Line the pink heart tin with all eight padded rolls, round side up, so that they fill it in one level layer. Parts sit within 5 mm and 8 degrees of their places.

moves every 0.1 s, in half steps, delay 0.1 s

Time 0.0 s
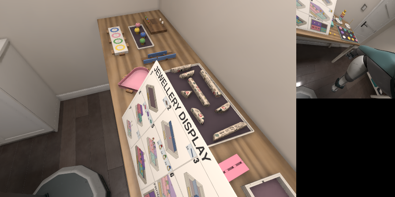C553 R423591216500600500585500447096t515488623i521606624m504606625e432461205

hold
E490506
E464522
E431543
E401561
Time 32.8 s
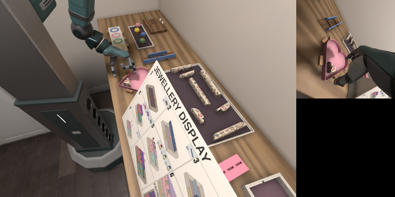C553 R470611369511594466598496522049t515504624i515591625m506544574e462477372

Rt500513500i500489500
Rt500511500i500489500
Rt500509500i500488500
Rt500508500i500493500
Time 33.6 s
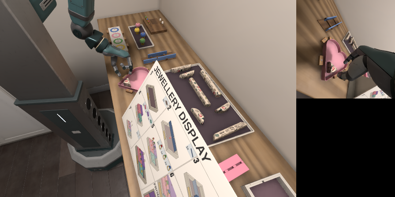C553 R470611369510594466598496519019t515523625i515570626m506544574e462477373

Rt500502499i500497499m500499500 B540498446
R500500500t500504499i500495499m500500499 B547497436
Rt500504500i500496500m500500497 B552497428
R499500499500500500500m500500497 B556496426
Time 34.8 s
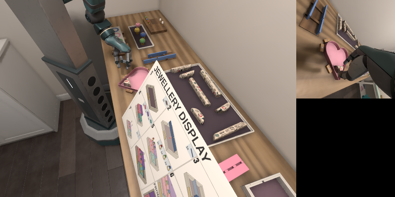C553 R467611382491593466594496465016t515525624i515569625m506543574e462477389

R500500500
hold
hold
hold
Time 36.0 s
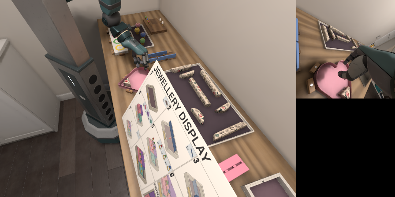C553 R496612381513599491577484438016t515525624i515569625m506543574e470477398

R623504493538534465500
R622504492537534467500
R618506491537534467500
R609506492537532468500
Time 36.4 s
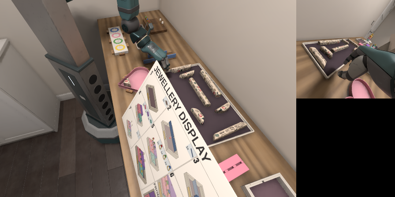C553 R522613379536593511556488418016t515525624i515569625m506543574e475483402

R594504493533528473500
R572504496524520481500
R548502496517514487500
R524500498509508493500
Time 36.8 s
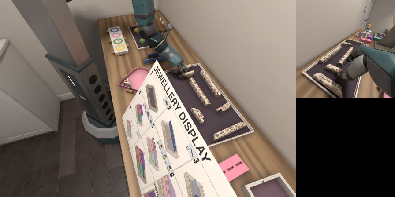C553 R541614379554582521539499408016t515525624i515569625m506543574e479489405

R507500498
hold
hold
R506510502
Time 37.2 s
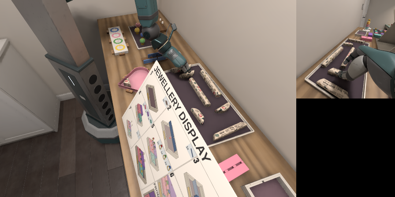C553 R543614378556580522537500407016t515525624i515569625m506543574e479489405

R515522505501498498500
R522534510
R524538511499496497500
R517534506
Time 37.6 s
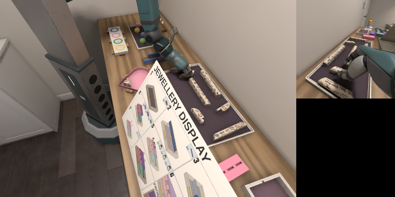C553 R547620380557579523538500408016t515525624i515569625m506543574e481496406

R506528502
R500520500
R498516499
hold
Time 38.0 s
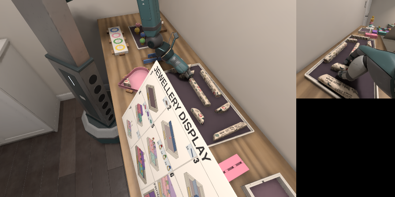C553 R548625380557579523539499408016t515525624i515569625m506543574e482501406

hold
hold
Rt500505500i500495500
hold
Ri500495500
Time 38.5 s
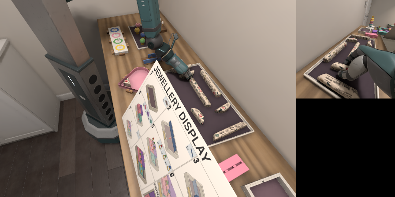C553 R548625380557579523539499408011t515528624i515566625m506543574e482501406

Rt500504500i500495500
Ri500495500
Rt500499500i500498500
Rt500504499i501495498m500500499
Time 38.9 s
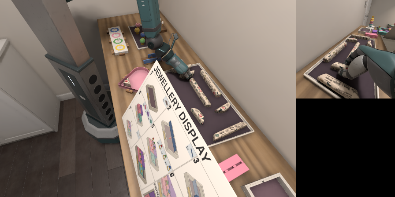C553 R548625380557579523539499408009t515530625i515563626m506543574e482501406

Rt500507498i501492497m500500497
Ri501493498
R500490500t501509498m500500497
R500478500m500500497
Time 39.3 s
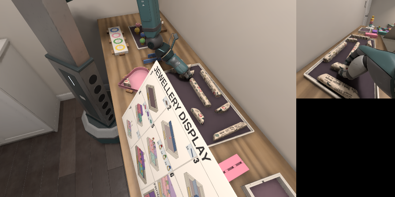C553 R548624380557579523539499408008t515530624i515562625m506543572e482501406

R500464500i501493498m500500497
R499456502m500500497
R500452500
R499456502m500500497
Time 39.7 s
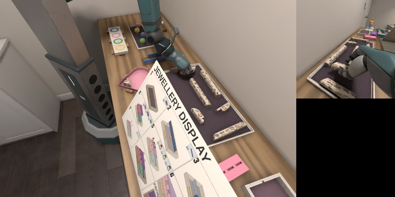C553 R548616380557579523539499408008t515530624i515562625m506544568e481493406

R500468500
R502480501
R502490501m500500497
hold
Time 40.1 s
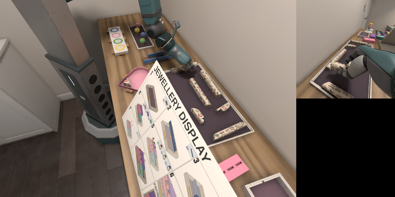C553 R548611380557579523539499408008t515530624i515562625m506544566e480488407

hold
Rm500501498
R499500497499498504500
R494496481493490519500
R490492462485480535500
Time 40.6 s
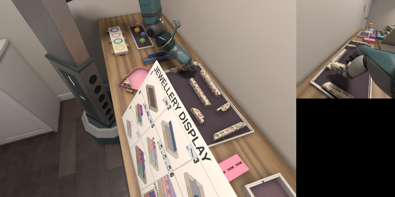C553 R548611380556580523539499408008t515530624i515562625m506544563e480488407

R485488446480466550500
R480488436479456558500
R482486436484454558500
R484488443491456550500
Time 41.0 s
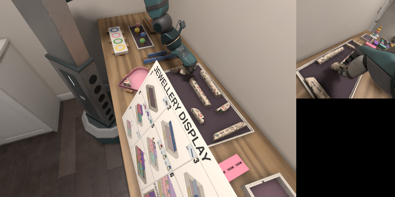C553 R543610368516597520561506421008t515530624i515562625m507545562e475482402

R486492457496464537500
R487496470498474525500
R493498485500486513500
hold
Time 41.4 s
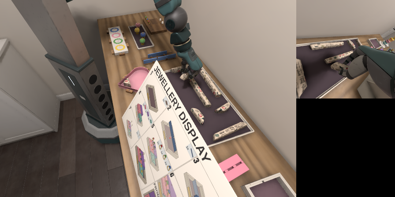C553 R540608360488598517575520436008t515530624i515562625m507545562e474484399

R501500498500500500500
R500500500
B500500501
B497500507
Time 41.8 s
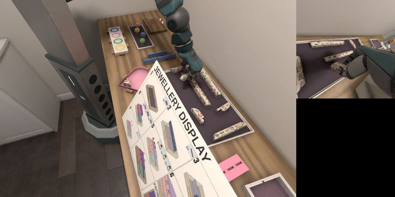C553 R540608360487598517575521437008t515530624i515562625m507545562e474485399

B491500519
R500500500 B485500533
B479499546
R500500500 B474499557
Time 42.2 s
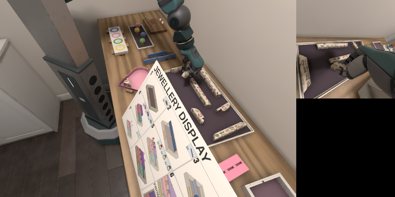C553 R543608368486598516580521444008t515530624i515562625m507545562e474485401

R501500503 B470498565
B467498571
B465498576
B464498577
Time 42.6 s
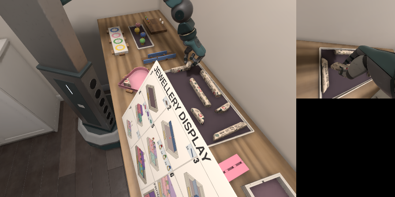C553 R548608386483598513590520461008t515530624i515562625m507545562e474485405

B465497577
B466498574
B469498566
B473498557
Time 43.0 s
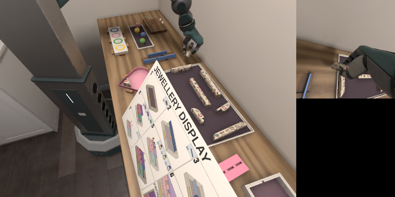C553 R548608405481598509596520481008t515530624i515562625m507545562e472485408

B478499548
B484499535
R500500500 B490499522
B495499510
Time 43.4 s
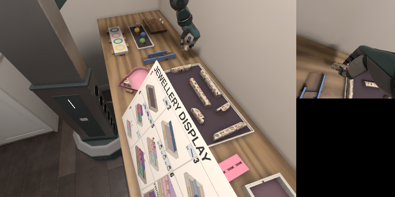C553 R547608415480598507597521491008t515530624i515562625m507545562e471485410

R502500499 B495499503
B488499504
B479499508
R499498496 B469499509
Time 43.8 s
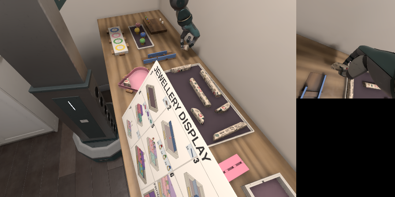C553 R547608414480598506598520494008t515530624i515562625m507545562e471485407

B461499510
B454499513
B448499516
B442499518
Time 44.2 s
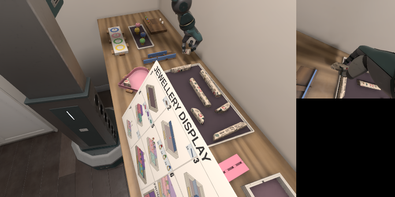C553 R548608402480598505598520498008t515530624i515562625m507545562e473485392

B436499521
R500500500 B432498523
B429498525
B428498525
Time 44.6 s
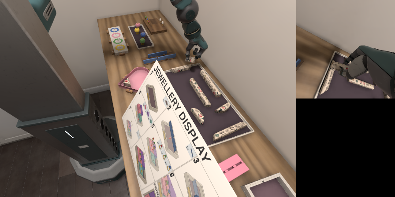C553 R551608386479598504598520505008t515530624i515562625m507545562e476485370

B427498524
B427498524
B428499523
B431499522
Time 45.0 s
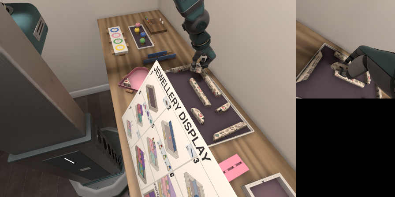C553 R554608369479598503597520511008t515530624i515562625m507545562e480485352

B436499522
R499500503 B440499522
B445499519
B451499517
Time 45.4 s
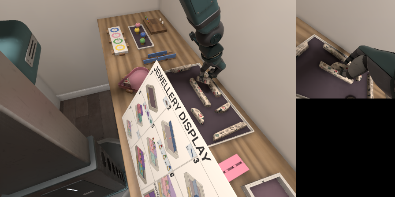C553 R560608352479598501596520518008t515530624i515562625m507545562e488485326

B459499515
R500500500 B467500511
B475500508
B483500505
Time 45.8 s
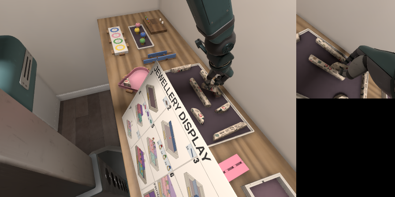C553 R563608343479598501596520521008t515530624i515562625m507545562e492485315

hold
hold
hold
hold
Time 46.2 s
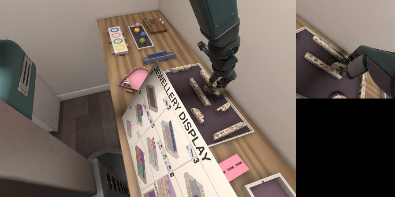C553 R563608342479598500596520521008t515530624i515562625m507545562e492485314

hold
hold
hold
R478500511490480507500
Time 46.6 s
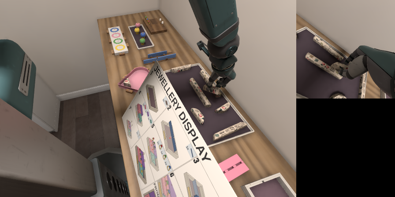C553 R563608342479598500595520521008t515530624i515562625m507545562e492485314

R456502520480458515500
R436504531471436522500
R424504537469424527500
R418504541470420531500
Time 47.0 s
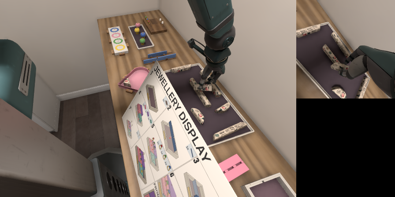C553 R551609346471592472576539552008t515530624i515562625m507545562e490485320

R418504539474418531500
R417504535477416533500
R414504534479416534500
R416504533484416535500
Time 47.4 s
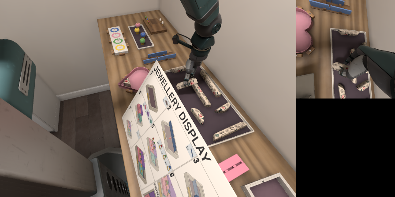C553 R534609353478578442524562575008t515530624i515562625m507545562e486488329

R416504533486418536500
R415504531487418540500
R417502529490418541500
R416504527492418542500
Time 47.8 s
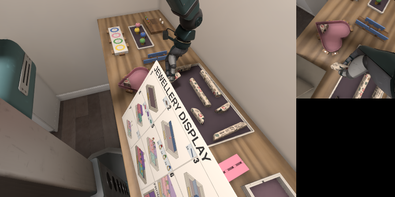C553 R517609359498570428463566565008t515530624i515562625m507545562e481494339

R418506526496420545500
R418508526496422547500
R420508525497424549500
R420510525498426553500
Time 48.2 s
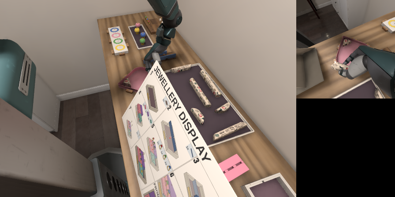C553 R500611365517570431416546527008t515530624i515562625m507545562e473501349

R422514525499428555500
R429516522498436553500
R439518519499446549500
R454518513499460538500
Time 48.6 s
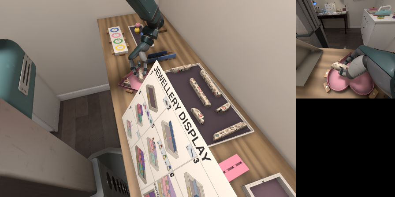C553 R485614370520577439402511482008t515530624i515562625m507545562e464513357

R467518508500474525500
R485510505500488513500
R496504501499496504500
hold
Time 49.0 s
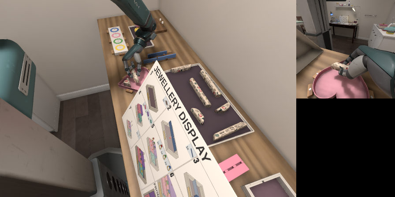C553 R481616372517579441405499470008t515530624i515562625m507545562e461518358

hold
R502512499
R502526499
R501534497
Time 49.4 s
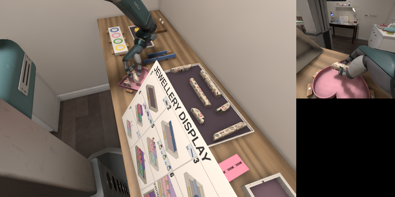C553 R481619372517579441404499470008t515530624i515562625m507545562e461522358

R500534500
R500526500
R496518499
R489510497
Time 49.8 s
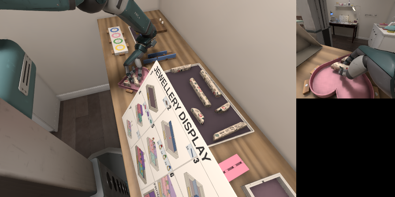C553 R481624372517579441404499471008t515530624i515562625m507545562e460529357

R479506494499498498500
R473502494501498496500
R472500492501498496500
R481500493
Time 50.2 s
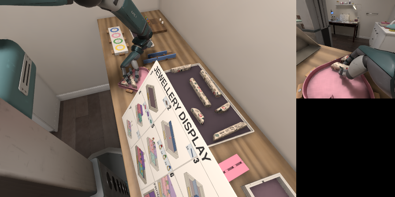C553 R476625370520578441405501469008t515530624i515562625m507545562e459523359

R492500496
R497500499500500500500
hold
R500500500
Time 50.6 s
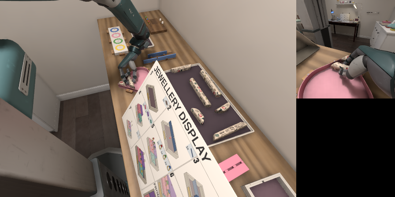C553 R475626370521578441405502469008t515530624i515562625m507545562e458522360

hold
Rt501507498i501495499
Rt500502500i500498500
Rt500499500i500501500
Rt500496500i500503500
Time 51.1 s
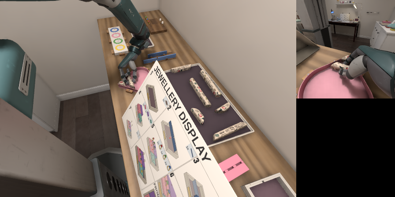C553 R475626370521578441405502469009t515530624i515563626m507545562e458522360

hold
hold
hold
hold
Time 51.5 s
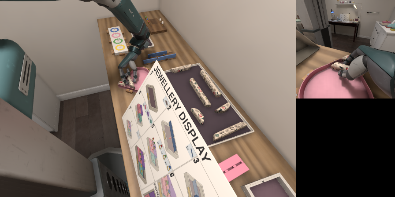C553 R475626370521578441405502469013t515527624i515565626m506545562e458522360

R500498500
R500490500i500501499
R500480500
R500464500i500501500m500499505
R499454498m500498507
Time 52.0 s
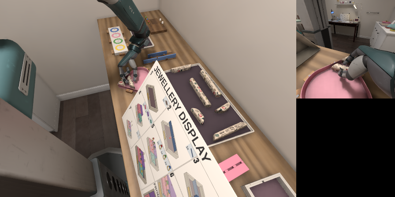C553 R475621370521578441405502469014t515527624i515566625m506544563e459517360

R500456500m500499509
R500464500
R500476500m500501504
R500486500m500500502
